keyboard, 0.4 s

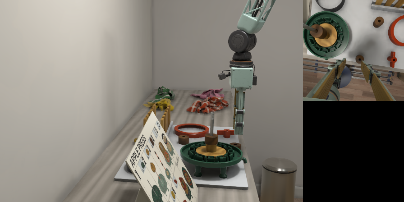R 346 426 1398, -1 100 -2, 15 2 99, 65. Base. Camera 558, 0 22 97, 100 1 0

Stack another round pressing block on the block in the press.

> a1 f45 w25
